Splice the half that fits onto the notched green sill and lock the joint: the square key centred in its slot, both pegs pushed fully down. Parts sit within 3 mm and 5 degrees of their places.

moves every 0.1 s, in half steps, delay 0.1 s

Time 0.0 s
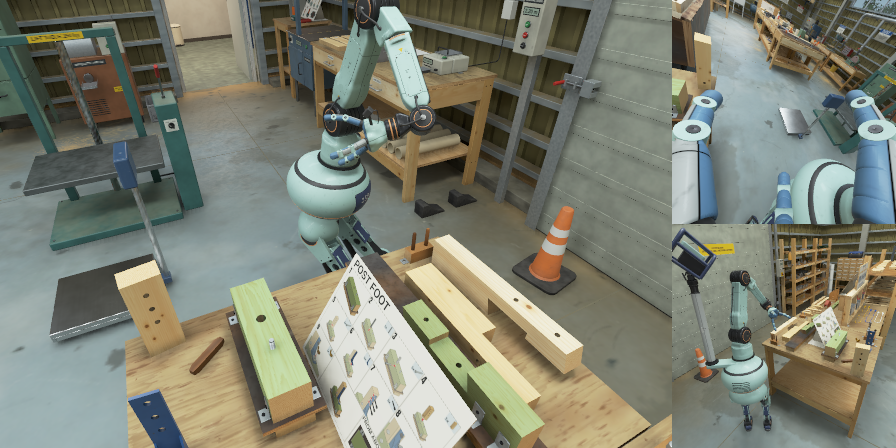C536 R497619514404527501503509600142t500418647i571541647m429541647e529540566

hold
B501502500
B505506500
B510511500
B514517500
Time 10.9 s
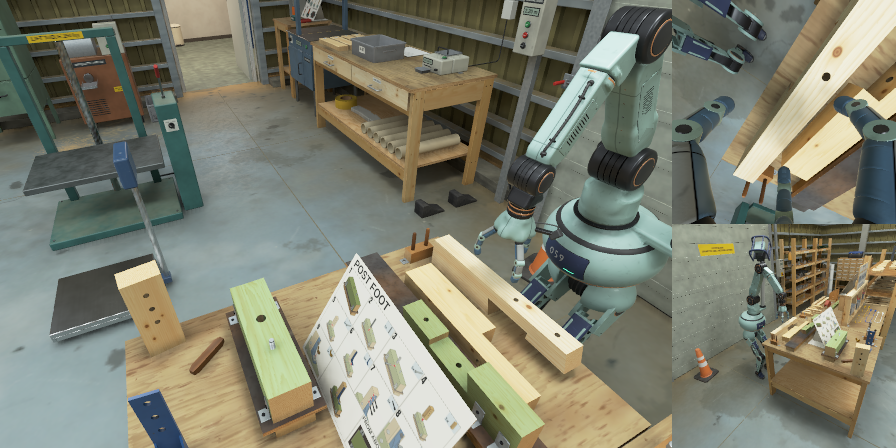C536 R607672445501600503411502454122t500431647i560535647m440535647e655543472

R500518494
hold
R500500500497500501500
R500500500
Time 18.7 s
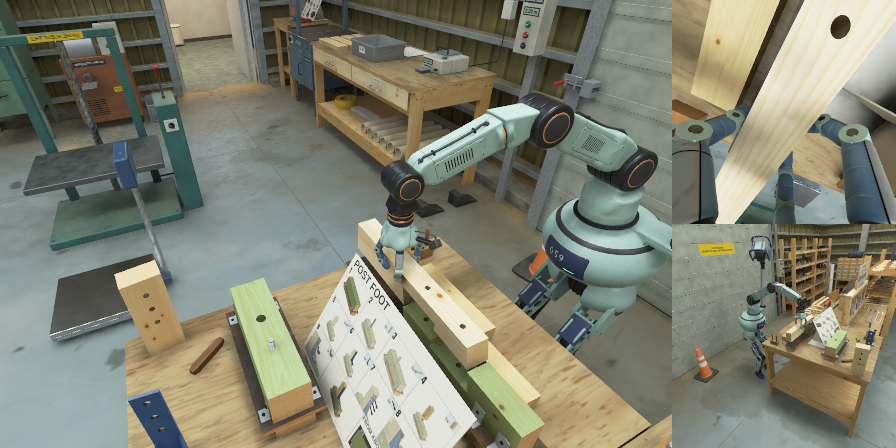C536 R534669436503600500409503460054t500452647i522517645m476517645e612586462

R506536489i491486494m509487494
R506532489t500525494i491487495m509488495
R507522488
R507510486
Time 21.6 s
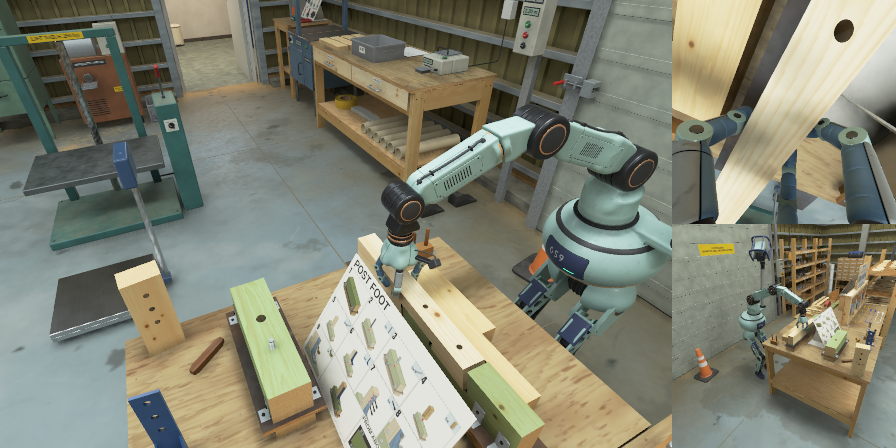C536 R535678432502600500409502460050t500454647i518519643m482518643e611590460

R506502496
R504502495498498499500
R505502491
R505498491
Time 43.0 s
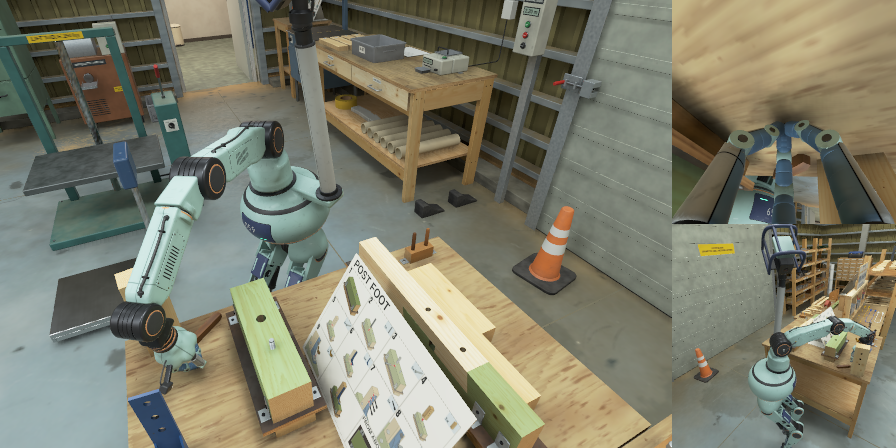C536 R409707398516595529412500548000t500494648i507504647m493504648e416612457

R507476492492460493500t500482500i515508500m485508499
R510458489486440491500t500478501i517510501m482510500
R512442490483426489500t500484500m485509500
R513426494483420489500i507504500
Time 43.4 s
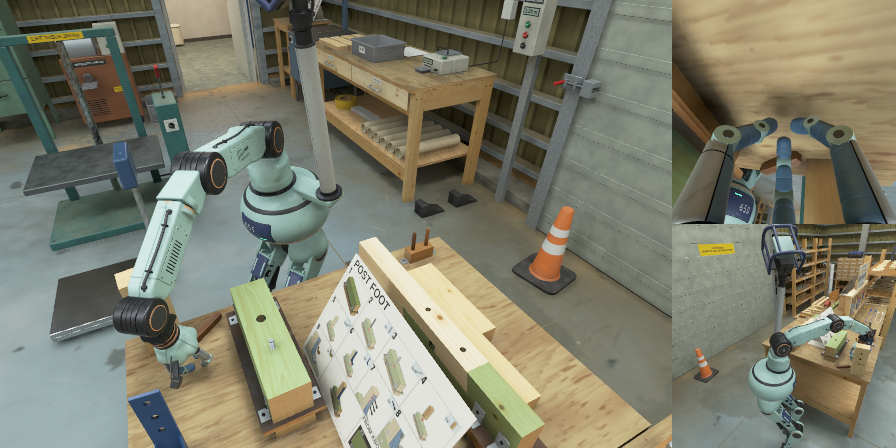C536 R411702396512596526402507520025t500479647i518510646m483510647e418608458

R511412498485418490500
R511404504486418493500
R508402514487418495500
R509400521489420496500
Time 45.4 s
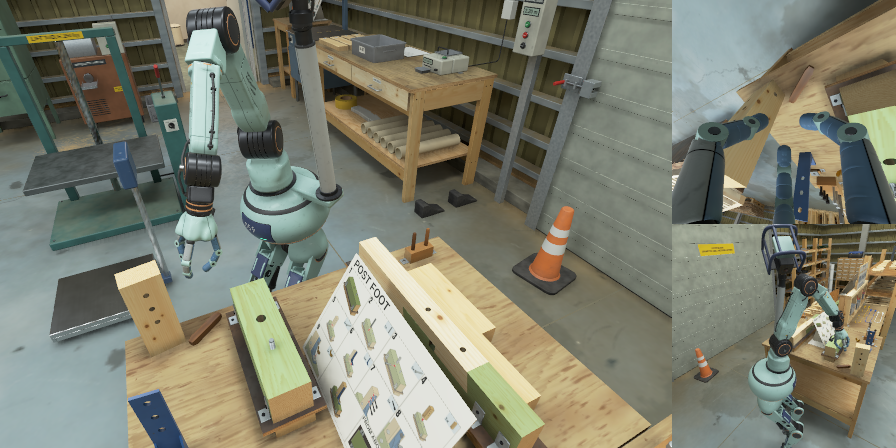C536 R408664434477595478583507445042t500471647i525514646m475515646e426543508

R511596493501492492500
R510590495502494490500
R510572497501496492500
R507550498500498494500
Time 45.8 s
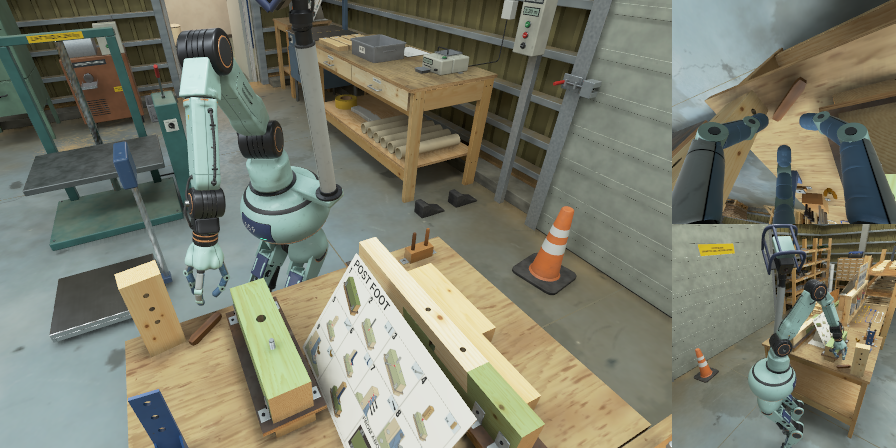C536 R410683433483596477587503451042t500471647i525514646m475515646e423552494

R504528500
R502512501
hold
hold
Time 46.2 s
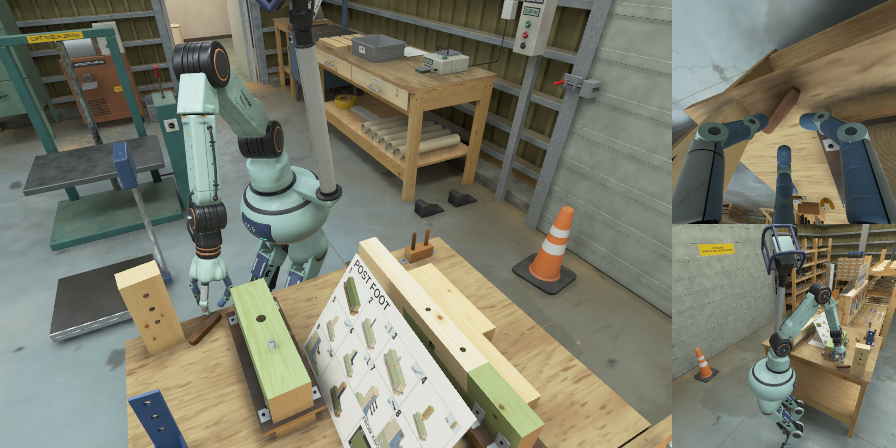C536 R412692432487597477588500453042t500471647i525514646m475515646e422556488

hold
hold
R500514500
R500528500
R502536501500502500500
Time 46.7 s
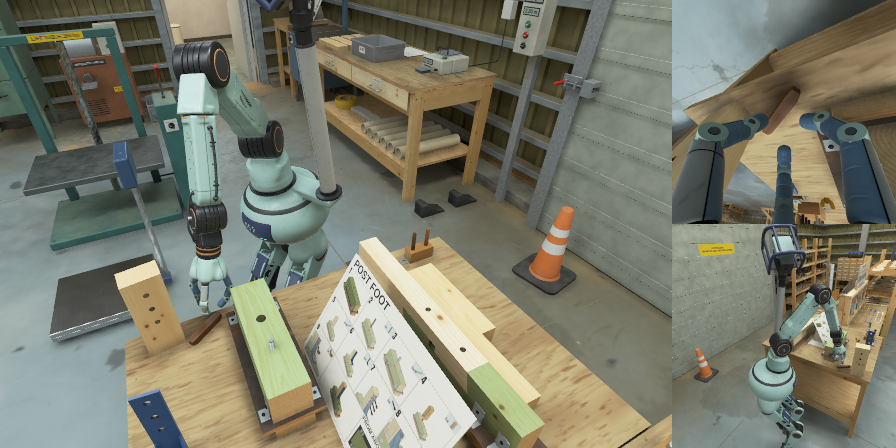C536 R412693432487596477588500453042t500471647i525514646m475515646e422557487

R502538501
R500538500
R499536497
R501532498
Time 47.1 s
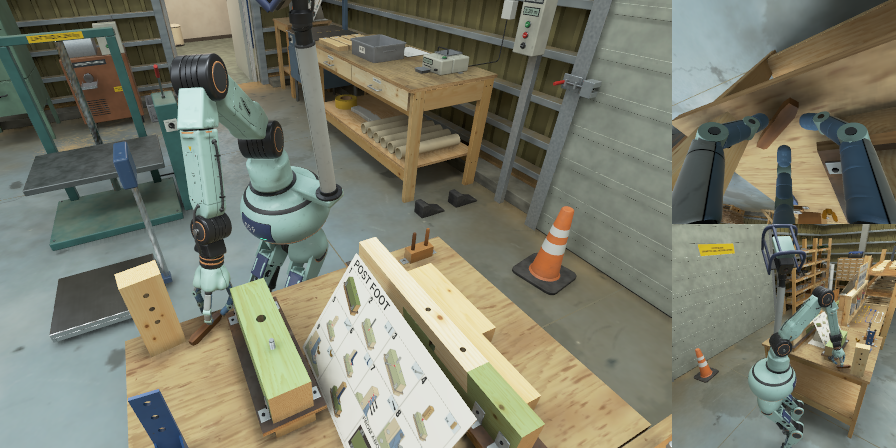C536 R412702432487597477588500452042t500471647i525514646m475515646e421562482

R500526500
R500514500
R498508499
Rt500505500i500499502m504498500
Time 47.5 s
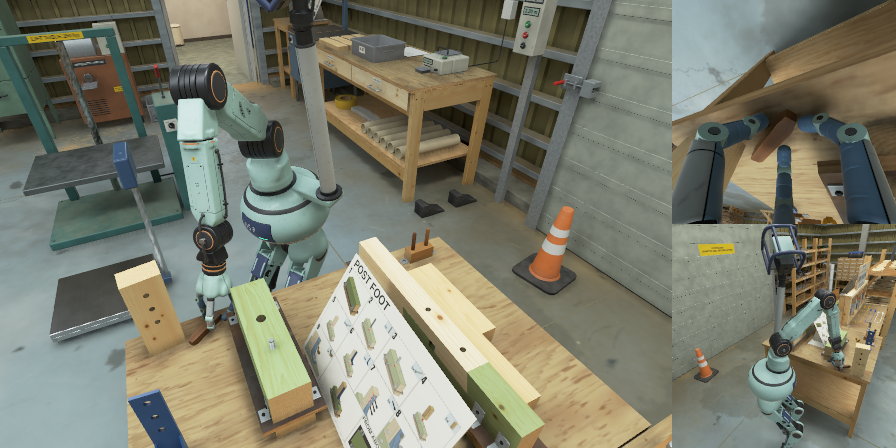C536 R412707433488597477588500452040t500471647i522514644m475515646e421566479

hold
Rt500505500
Rt500505500i501499502m504497500
Rt500505500i501499502
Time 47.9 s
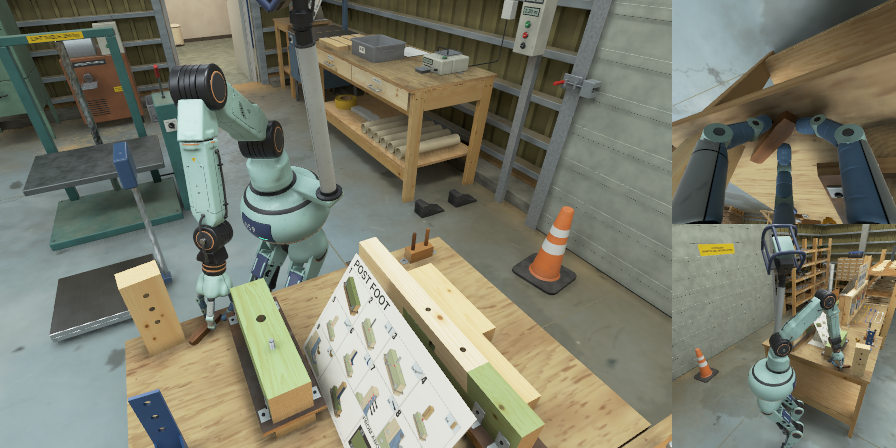C536 R412707433488597477588500452032t500476647i519513644m478513646e421566479

Rt500505500m504498500
Rt500501500i501499503m499500500
Rt500505498i500498501m505497498
Rt500514493i489492495m516490491
Rt500523488i479486487m526484483
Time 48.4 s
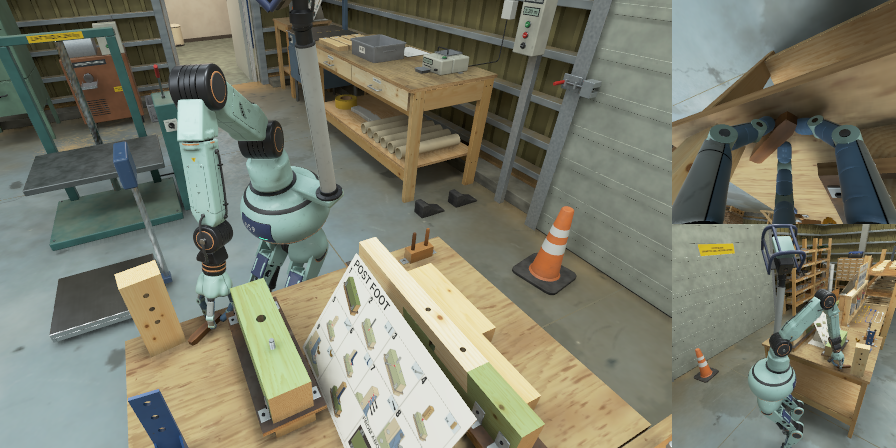C536 R412707433488597477588500452027t500479647i517511645m481512646e421566479

Rt500525486i477484484m524483483
Rt500526486m515484489
Rt500523488i486484489m505485495
Rt500518492i493487494m496486500
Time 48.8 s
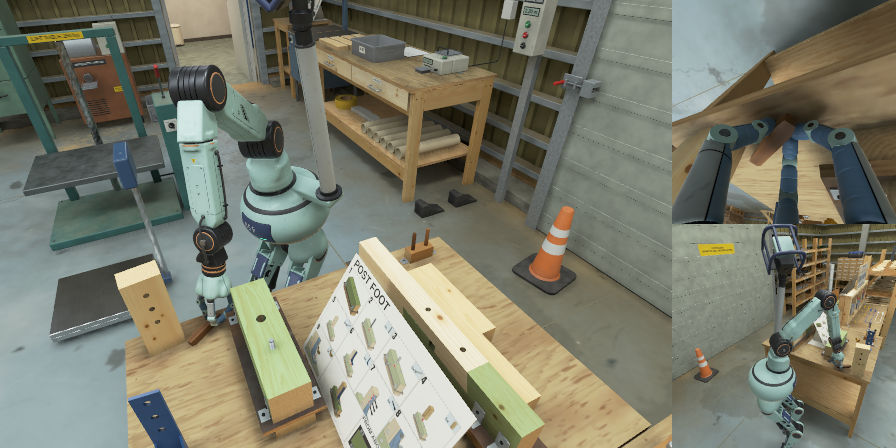C536 R412707432487597477588500452014t500481646i510511642m497511640e421566478

Rt500518491i493486493
R500492500t500521490m495485499
R500476500t500522489i494486493
R502456507
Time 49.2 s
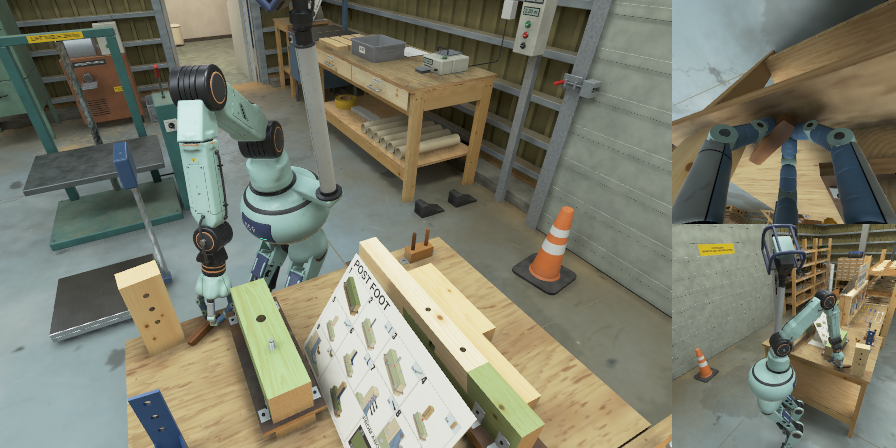C536 R412706432487597477588500452014t500480647i509510643m495510642e421566479

R504438518t501523488i495485493m496485498
R507426533m495485498
R510424542t501524487i494484492m495484498
R511426547t501526485i492483490m498482496
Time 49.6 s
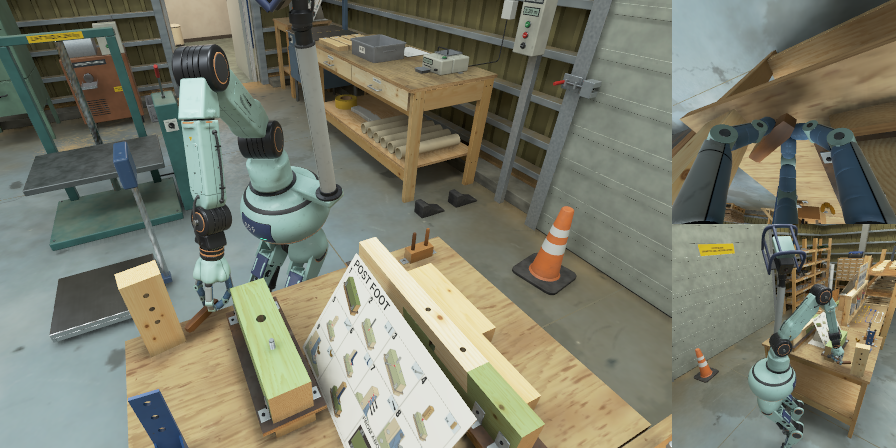C536 R413694436487596477588500452014t500480647i509510643m495510642e422556489

R511430547t501527484i490481488m501481494
R511432545t501527484i489480487m501480494
R510434542t501527484
R508444535t501527484m500479494
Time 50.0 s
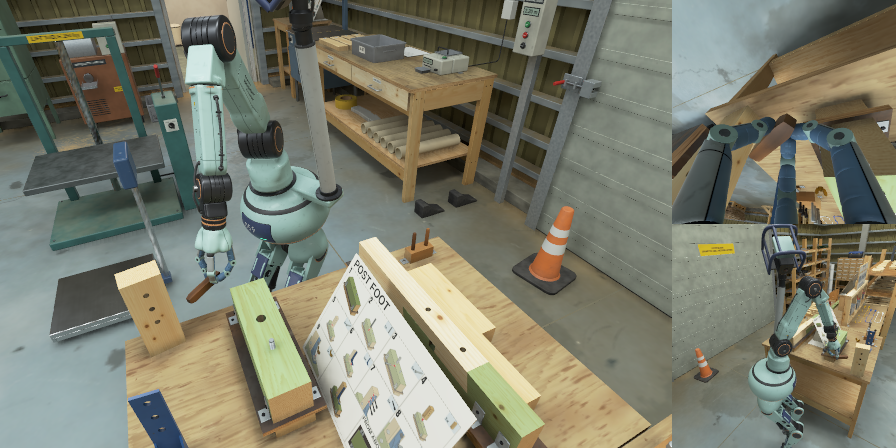C536 R415678446487596476588500452014t500480647i509510643m494509642e425544506

R507458526t501527484m499479495
R503476516
R500490506t501525486i493480490m496482497
R500498500t501521489i498484493m494487499
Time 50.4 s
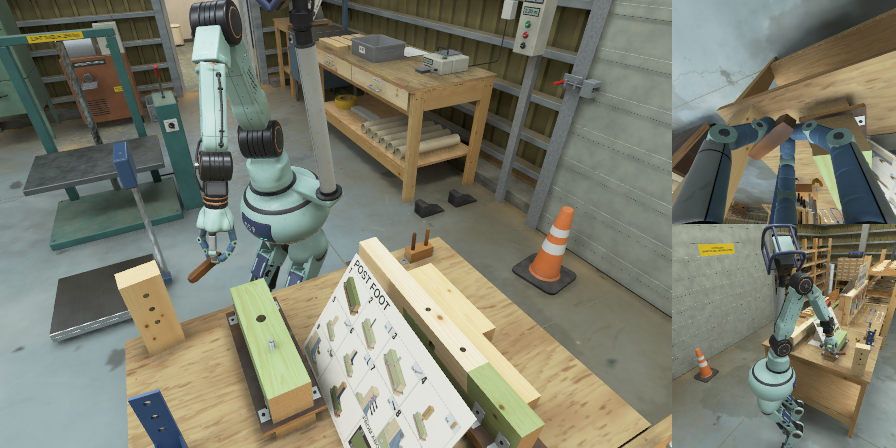C536 R416669452487596477588500452014t500480647i509510642m494509642e427539518

Rt501521489
Rt501522489i498484494
Rt501524487 B498501500
B492503500
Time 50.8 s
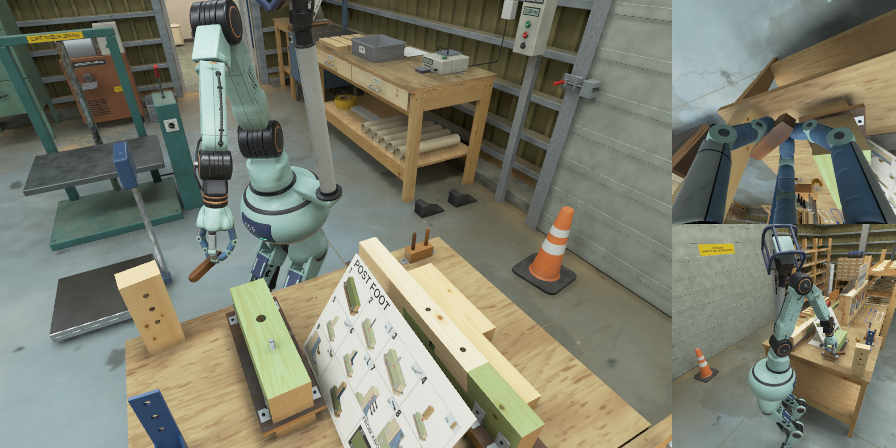C536 R416668452487596477588500452015t500479647i510509642m492509643e427539518

B483506499
Rt501523488i497484494 B474509498
B466512498
B459514498
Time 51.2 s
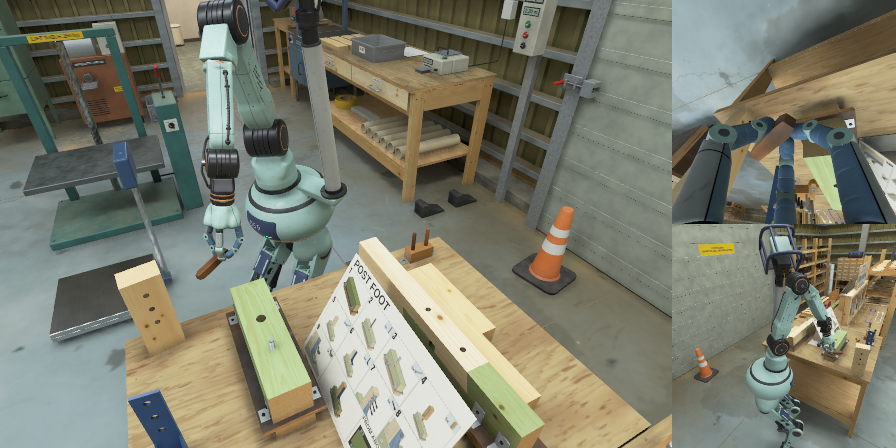C536 R420669454487597477588500452015t500480647i510509643m492509643e433539522

Rt501523488 B453517497
Rt501523488 B447519497
Rt501523487 B443521497
Rt501524487 B439522497
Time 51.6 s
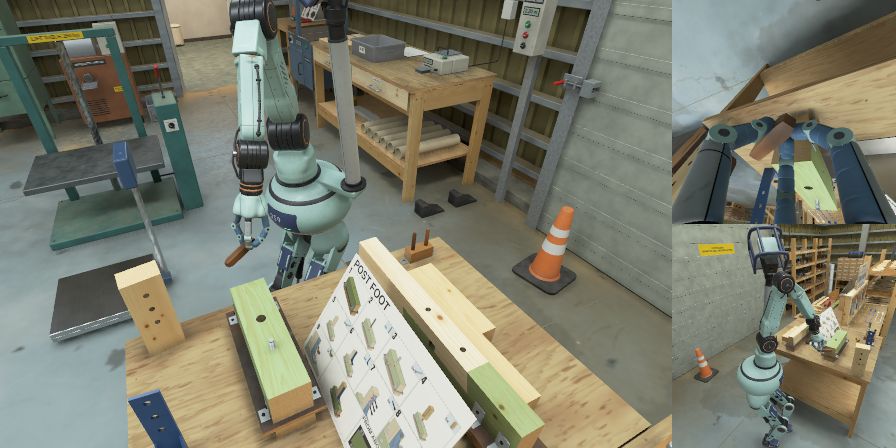C536 R439669467487597477587500451015t500480647i510509643m492509643e451539534

Rt501523488 B436523496
B436523496
B435523496
B437523497
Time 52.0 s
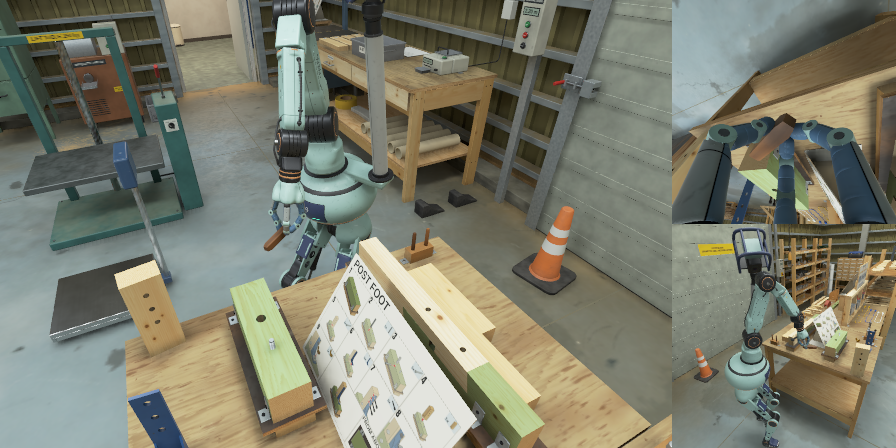C536 R463668483487596477587500450015t500480647i510509643m492509643e476539549

B439522497
B442521497
B447519497
B453516497
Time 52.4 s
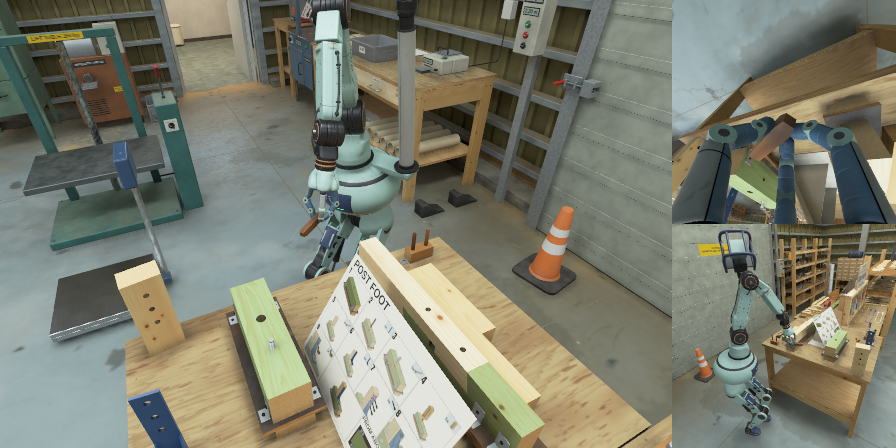C536 R487668498486596477586500449015t500480647i510509643m492509643e500539564

B460514498
B468512498
B475509498
B483506499
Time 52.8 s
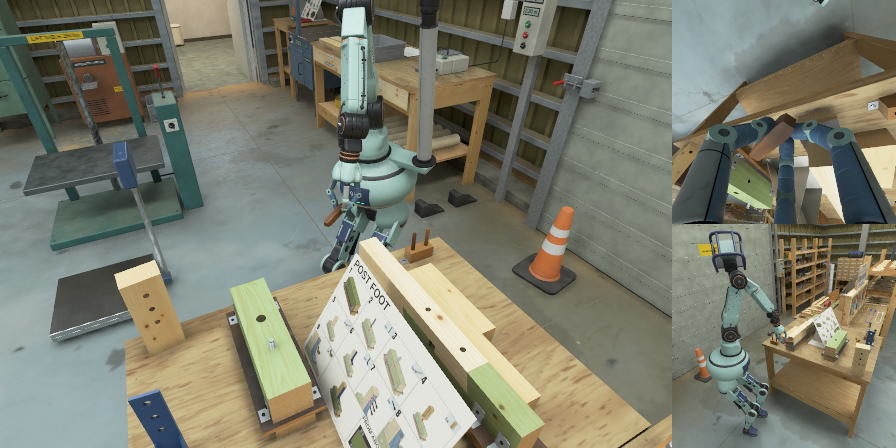C536 R503668508486596477586500448015t500480647i510509643m492509643e516539574

R496500499501500498500 B492503500
B497502498
B494504493
B488507487
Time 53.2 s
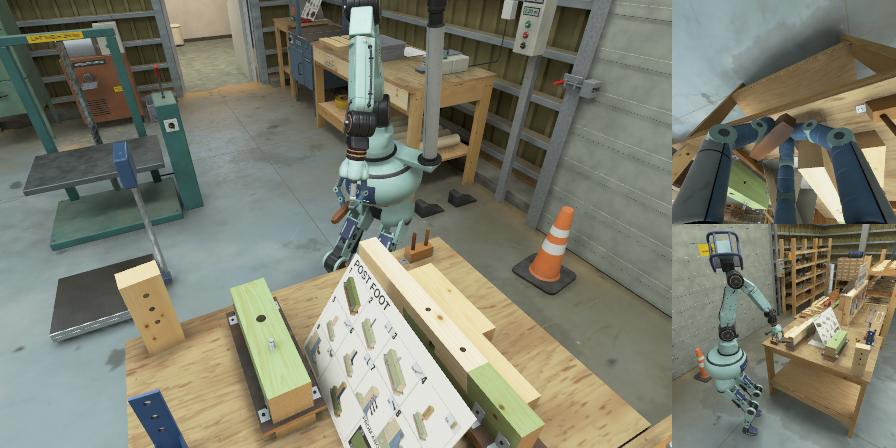C536 R507668511487597478585500448015t500480647i510509643m492509643e520539577

B481511480
B475516474
R502500501 B470520467
B466523462
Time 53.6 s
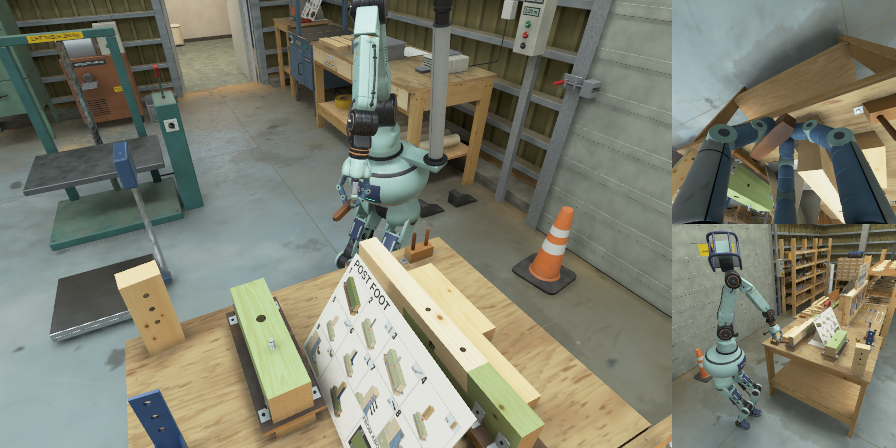C536 R510668515486597479582500443015t500480647i510509643m492509643e527539580

B461526457
B457528453
B453531448
B450534444
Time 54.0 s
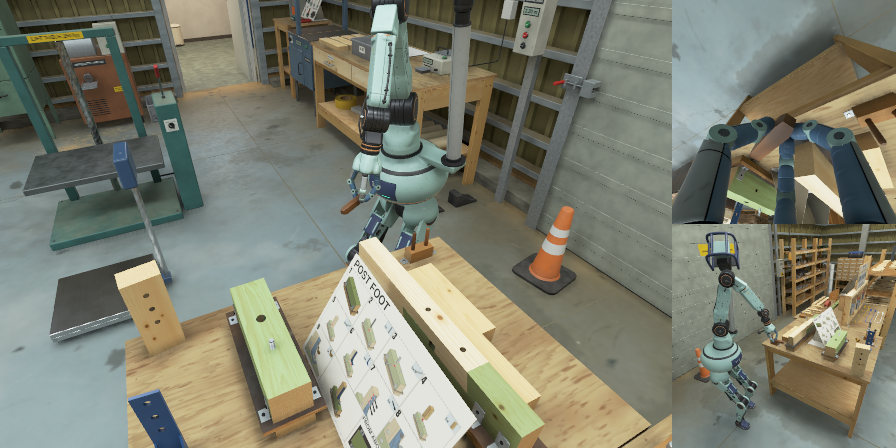C536 R519669523483597481575500433015t500480647i510509643m492509643e544539585

B447537441
B445538439
B443539436
B442541434
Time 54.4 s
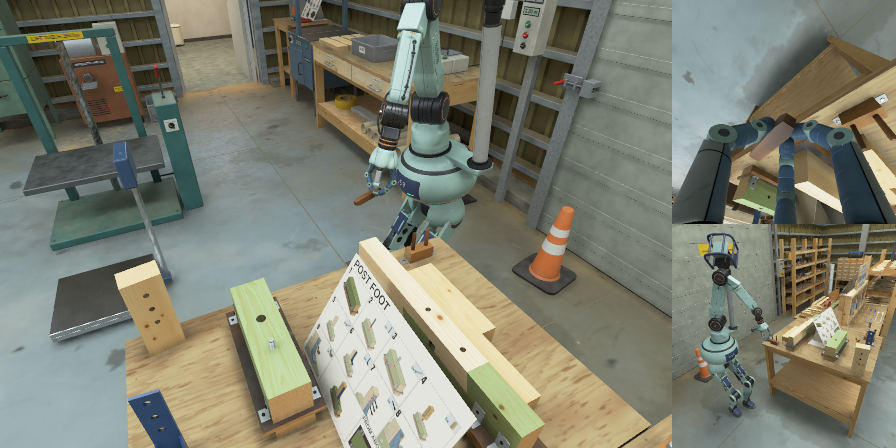C536 R532668532480597484562500421015t500480647i510509643m492509643e568539589

B442541434
B441541434
B442541434
B442541435
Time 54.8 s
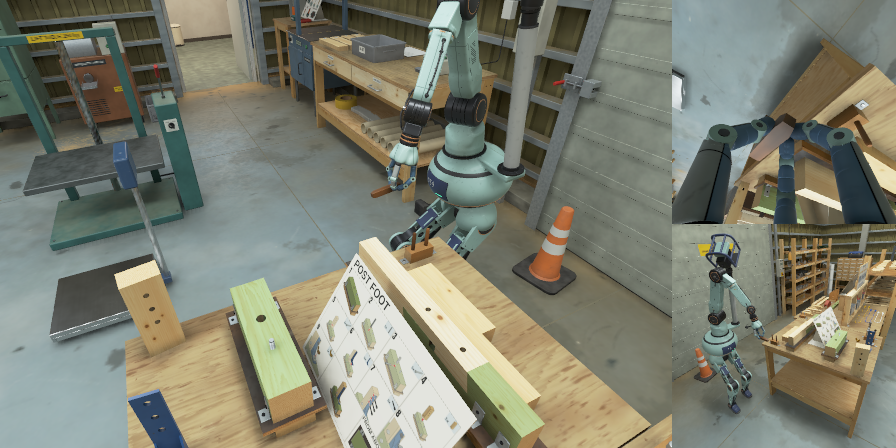C536 R549668539477597488544500410015t500480647i510509643m492509643e596539588

B444539437
B445538438
B448536441
B451533446
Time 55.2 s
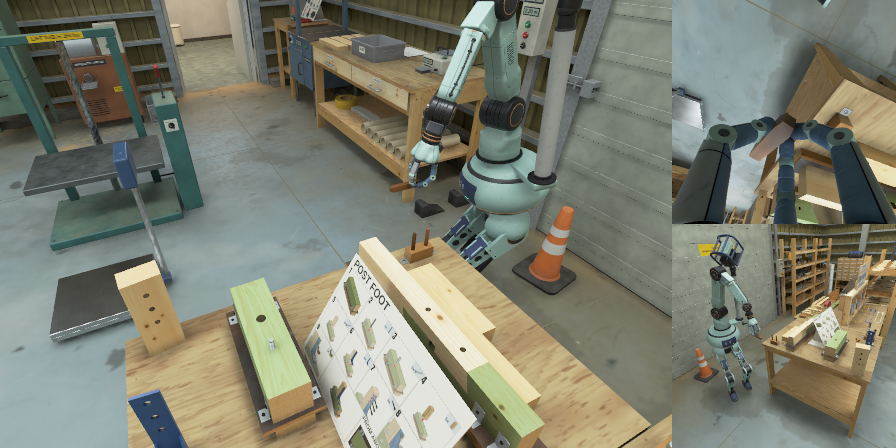C536 R567668543475597493526500403015t500480647i510509643m492509643e622539581

B454530449
B458528453
B462525458
B467522463
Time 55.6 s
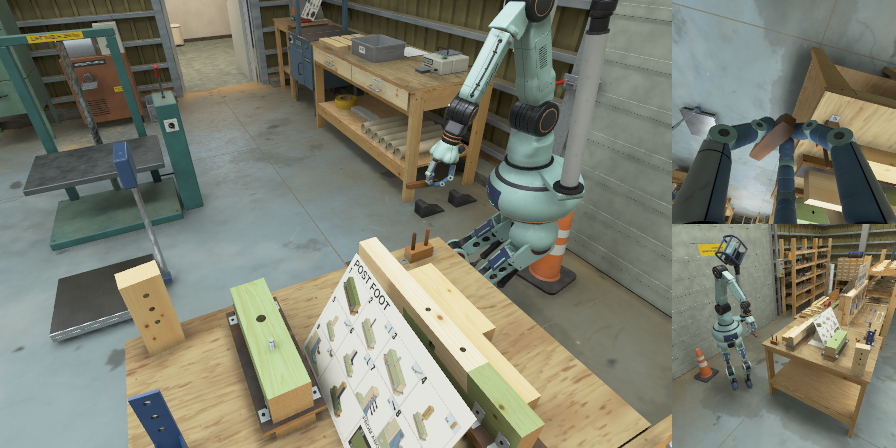C536 R581668544474597497510500401015t500480647i510509643m492509643e642539573

B472518469
B477515475
B482511481
B488507487
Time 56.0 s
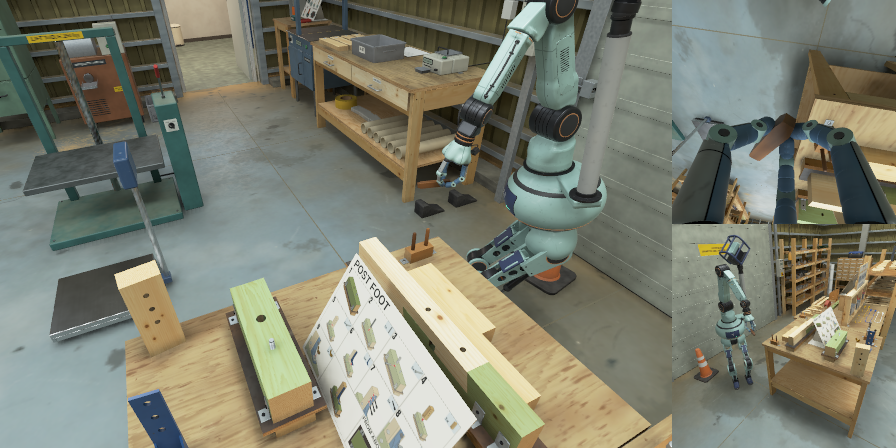C536 R590668542474597500501500400015t500480647i510509643m492509643e653539566

B494504493
hold
hold
hold
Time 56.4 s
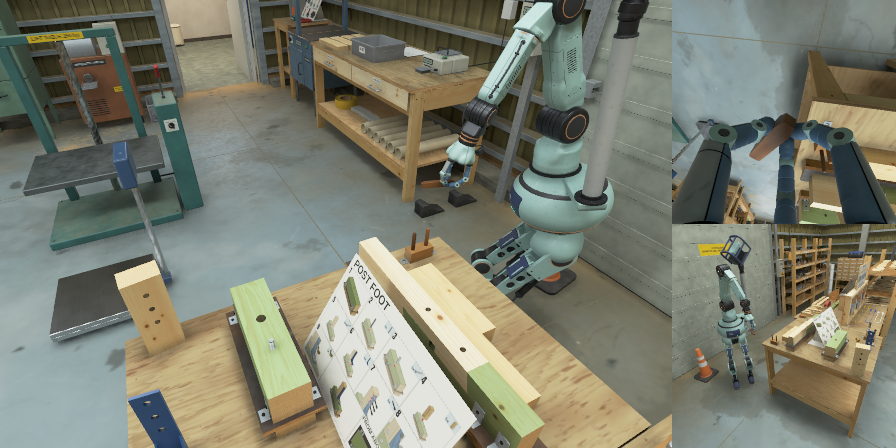C536 R593668542474597500498500400015t500480647i510509643m492509643e656539564

hold
hold
hold
hold
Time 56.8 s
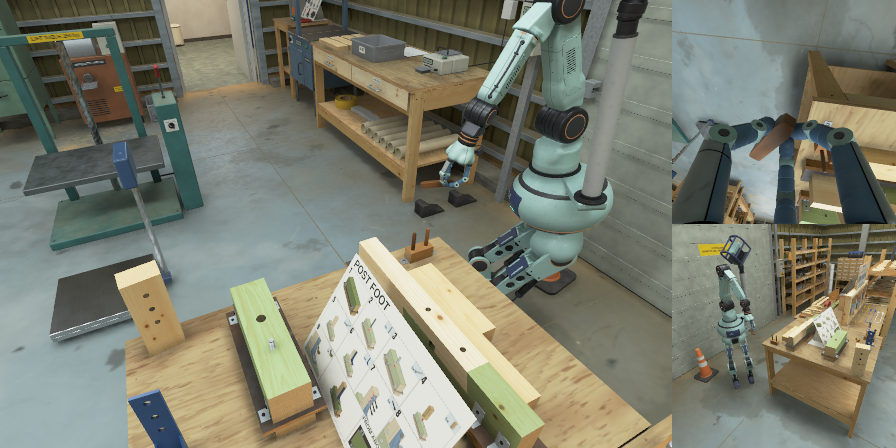C536 R592668542474597500498500400015t500480647i510509643m492509643e656539564

B500501501
B500504504
B500507507
B501511511
B501515515
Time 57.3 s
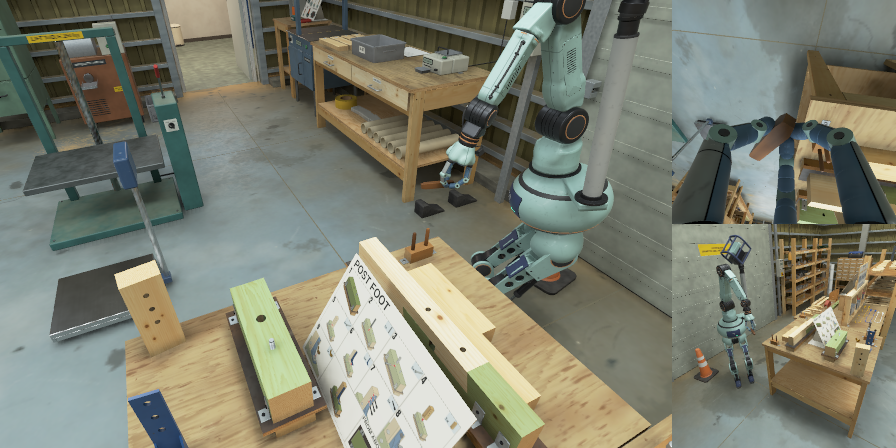C536 R592668540474597500499500400015t500480647i510509643m492509643e656539562

B501519518
B501522522
B501525525
B500528527
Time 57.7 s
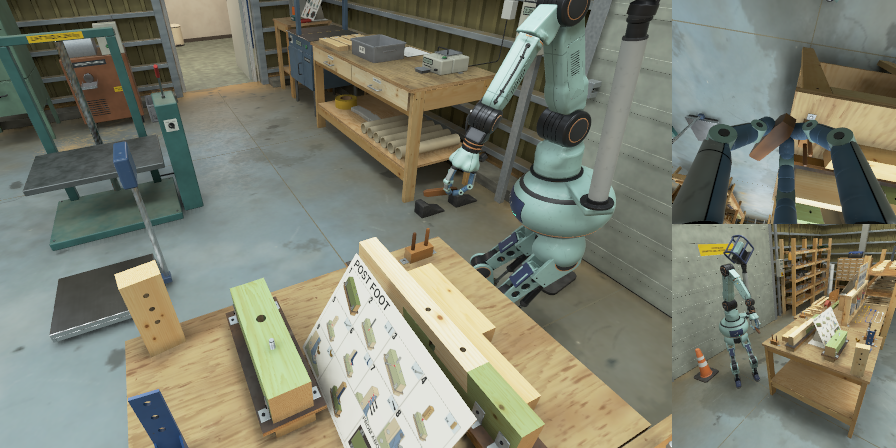C536 R592668527474597499505500400015t500480647i510509643m492509643e654539553

B500530530
B501532532
B501534534
B501536535
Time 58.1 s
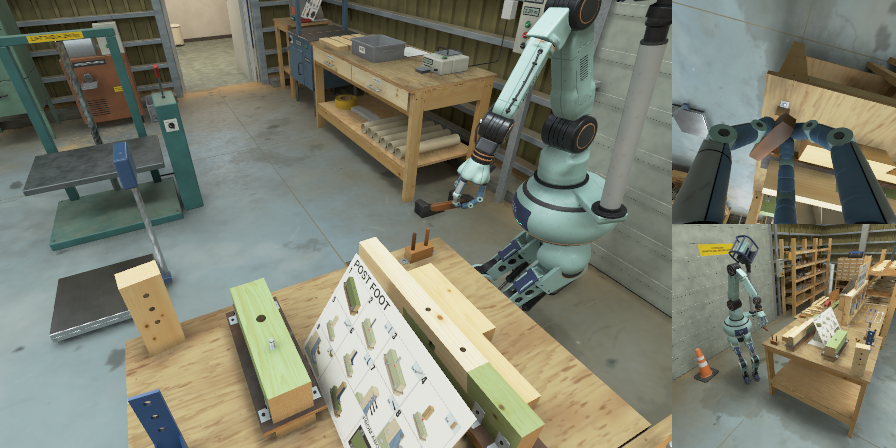C536 R594668507474597496514500401015t500480647i510509643m492509643e654539538

B501537537
B501538538
B501538538
B500539538
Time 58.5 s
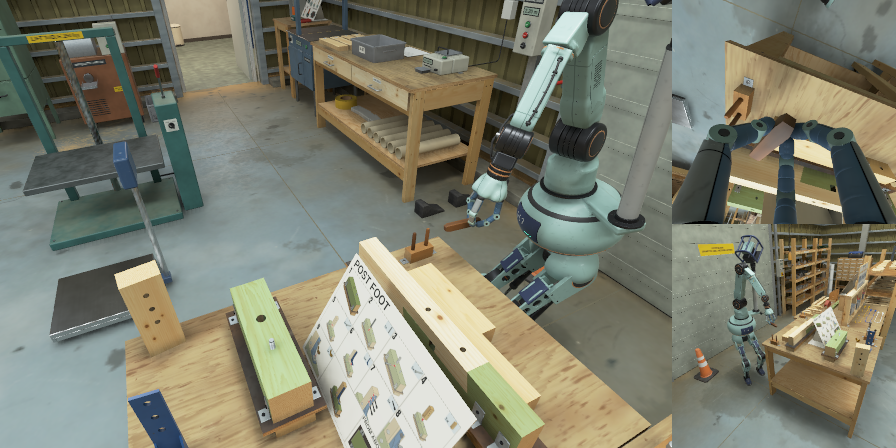C536 R599668482475597494525500403015t500480647i510509643m492509643e654539519

B500538538
B501537537
B501537537
B501535535
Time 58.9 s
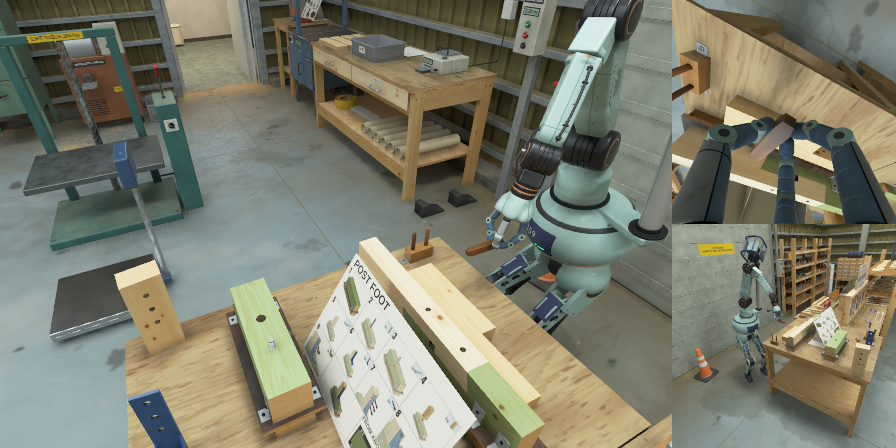C536 R607668457476597491536500407015t500480647i510509643m492509643e658539500

B501533533
B501531531
B501529528
B501527526
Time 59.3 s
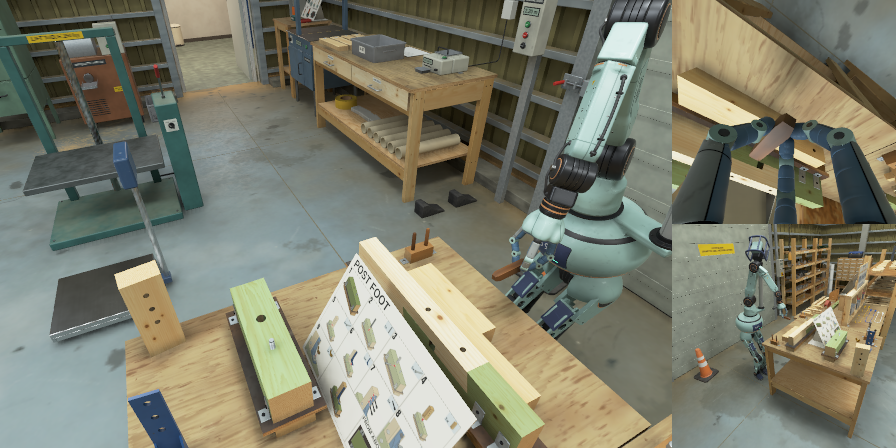C536 R616668435477597488545500411015t500480647i510509643m492509643e662539484

B500524524
B500520520
B501517517
B501514514
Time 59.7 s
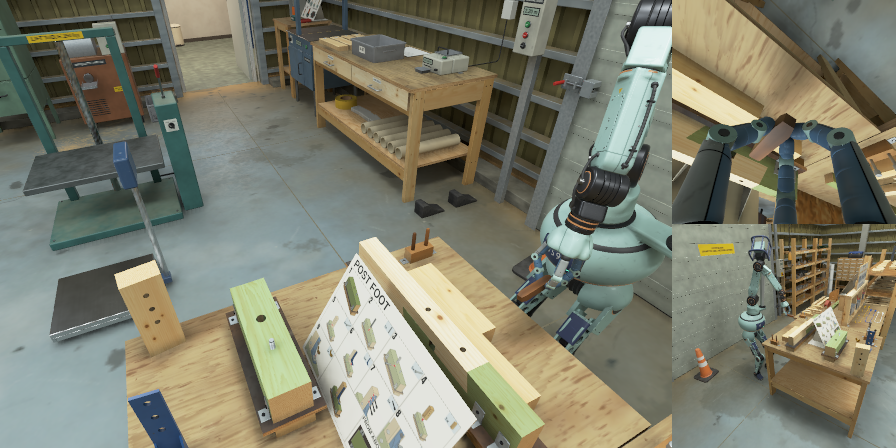C536 R624668420478597487551500414015t500480647i510509643m492509643e667539473

B501510510
B500506506
hold
hold
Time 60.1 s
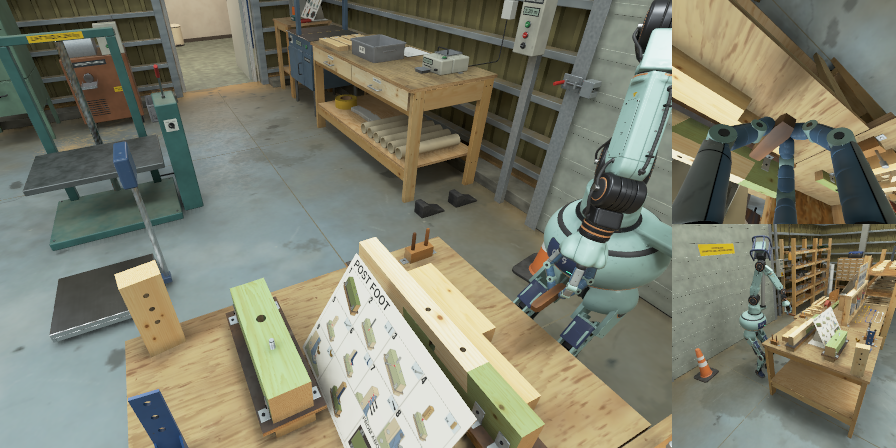C536 R628669414478597486554500416015t500480647i510509643m492509643e669539468

hold
hold
hold
R487506495
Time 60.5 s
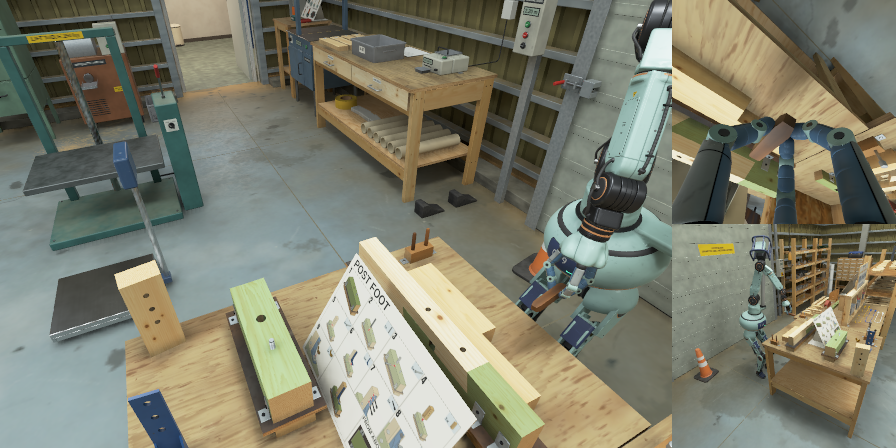C536 R628668414478597486554500416015t500480647i510509643m492509643e669539468

R471514491501502503500
R450524486504504506500
R435532480505504508500
R425536477505506510500t501524486m497485497
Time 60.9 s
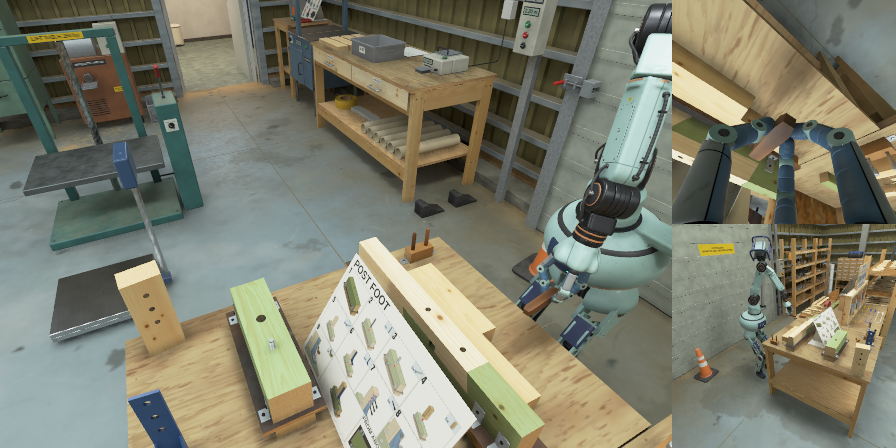C536 R622671412476596488553502415015t500480647i510509643m492509643e665541463

R424536476503506510500t501527485i494482491m499483496
R425534479503504510500t501528483i491480489m501482494
R429532480503504510500t501529483i490480488m502481493
R433530479503504510500t501529483i491479488m502481494
